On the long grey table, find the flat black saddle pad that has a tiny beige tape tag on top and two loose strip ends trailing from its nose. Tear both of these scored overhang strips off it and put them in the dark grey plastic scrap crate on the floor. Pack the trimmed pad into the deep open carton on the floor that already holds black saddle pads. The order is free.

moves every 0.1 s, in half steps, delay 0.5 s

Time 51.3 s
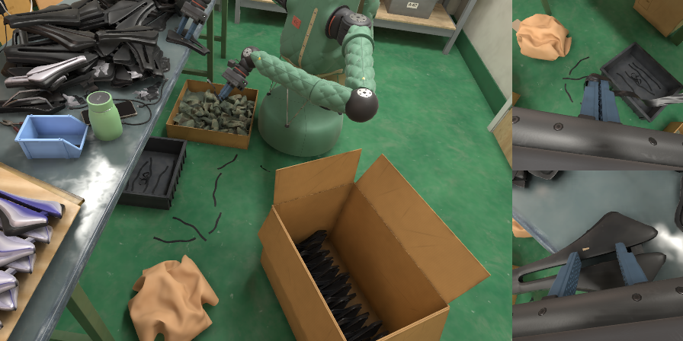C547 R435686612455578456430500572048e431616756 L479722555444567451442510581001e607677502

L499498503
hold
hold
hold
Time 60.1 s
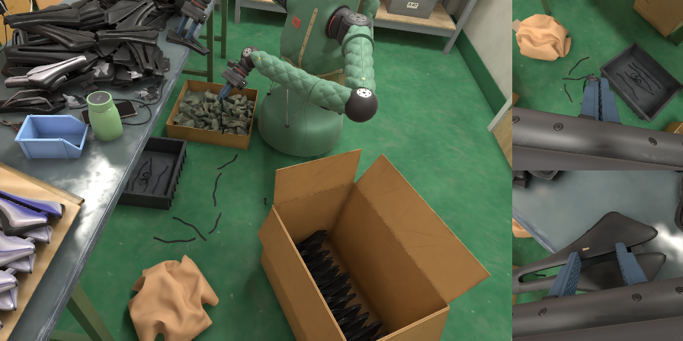C547 R435686612455578456430500572048e431616756 L479722555444567451442510581001e607677502

hold
hold
hold
hold
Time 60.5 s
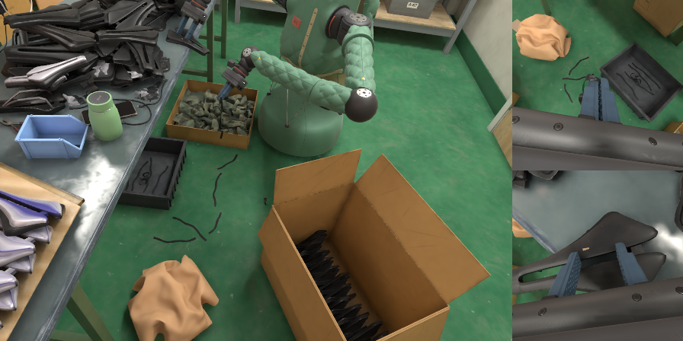C547 R435686612455578456430500572048e431616756 L479722555444567451442510581001e607677502

hold
hold
hold
hold
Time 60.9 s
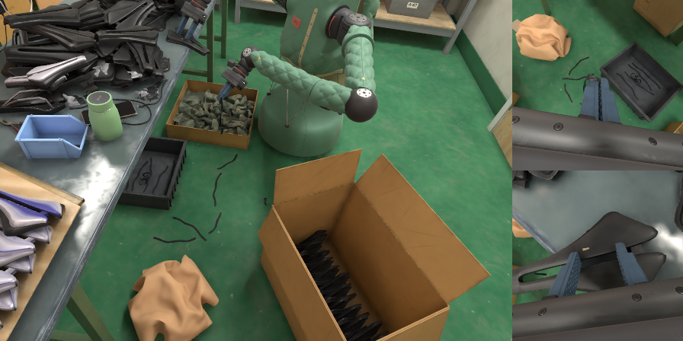C547 R435686612455578456430500572048e431616756 L479722555444567451442510581001e607677502

hold
hold
hold
hold
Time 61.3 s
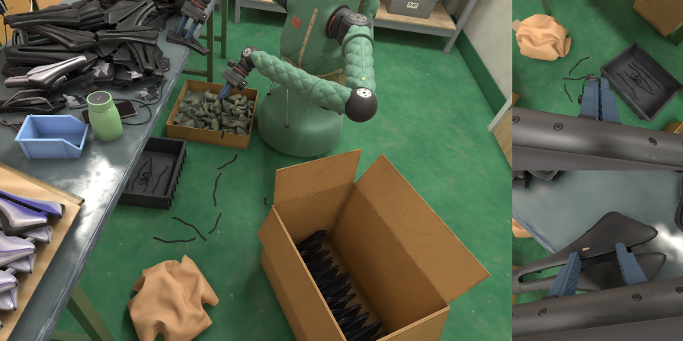C547 R435686612455578456430500572048e431616756 L479722555444567451442510581001e607677502

hold
hold
hold
hold
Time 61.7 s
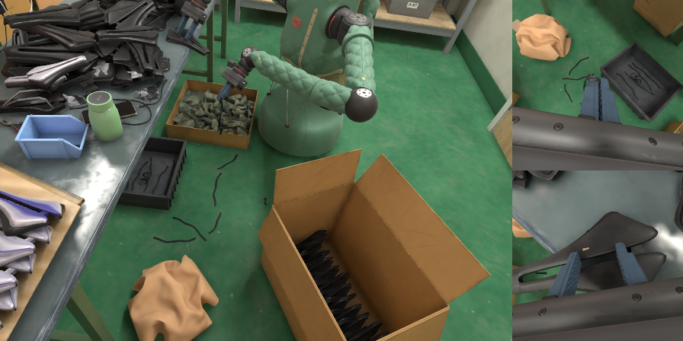C547 R435686612455578456430500572048e431616756 L479722555444567451442510581001e607677502

hold
hold
hold
hold
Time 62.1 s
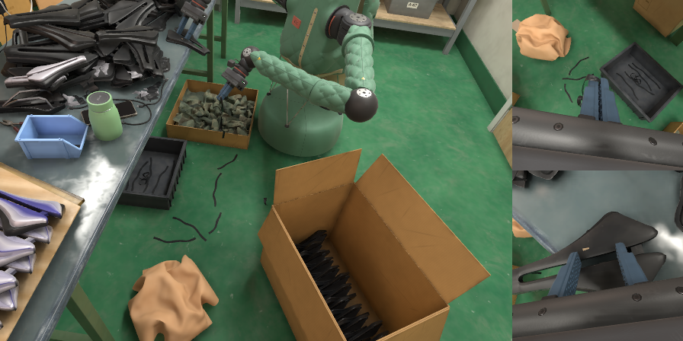C547 R435686612455578456430500572048e431616756 L479722555444567451442510581001e607677502

hold
hold
hold
hold
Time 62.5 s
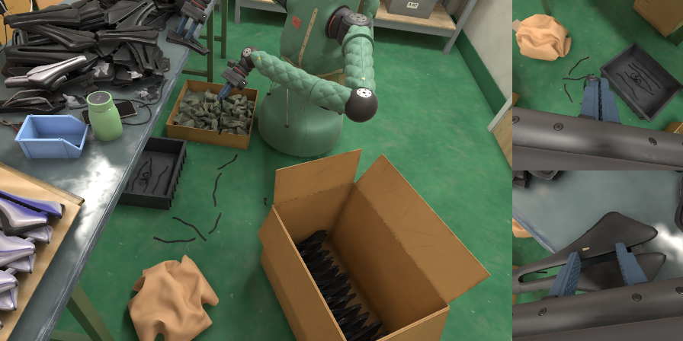C547 R435686612455578456430500572048e431616756 L479722555444567451442510581001e607677502

hold
hold
hold
hold
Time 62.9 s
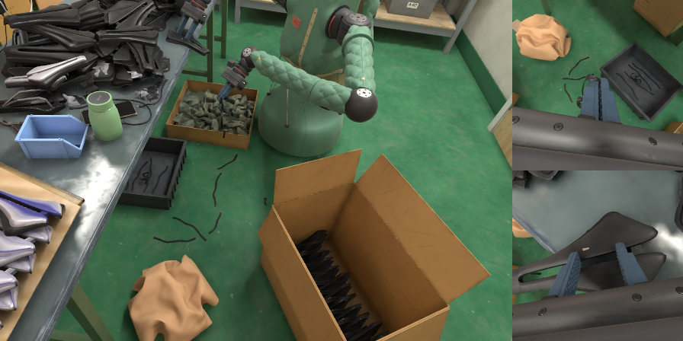C547 R435686612455578456430500572048e431616756 L479722555444567451442510581001e607677502

hold
hold
hold
hold
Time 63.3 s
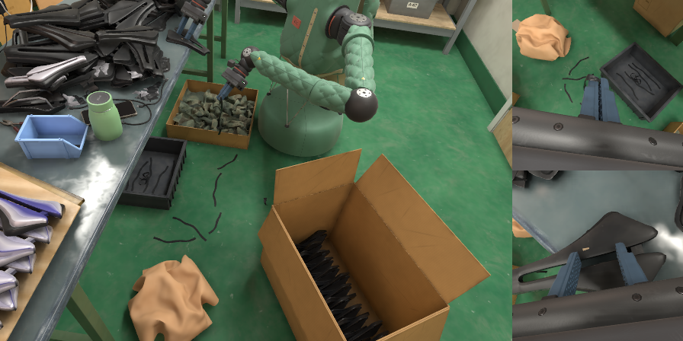C547 R435686612455578456430500572048e431616756 L479722555444567451442510581001e607677502

hold
hold
hold
hold
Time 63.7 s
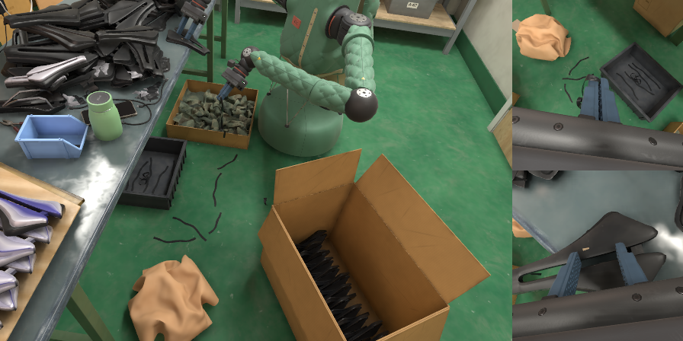C547 R435686612455578456430500572048e431616756 L479722555444567451442510581001e607677502

hold
hold
hold
R498504504 L483526507507502492500
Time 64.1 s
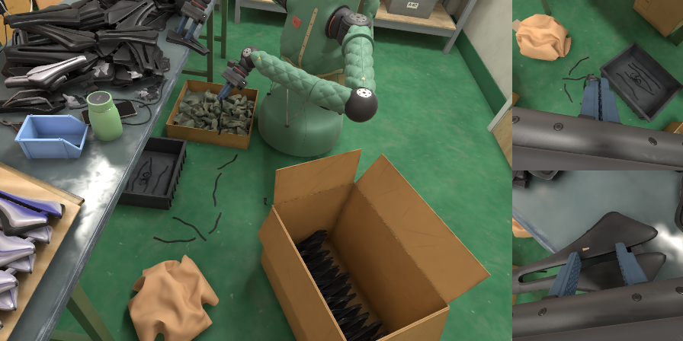C547 R435686612455578456430500572048e431616756 L479722555444567451442510581001e607677502

R501474506e505480493 L466554513514504485500
R512446512e512470500 L454574517520506479500
R530428520502502499500e516468512 L452580521523508475500
R542446529e514478515 L450588525524508474500
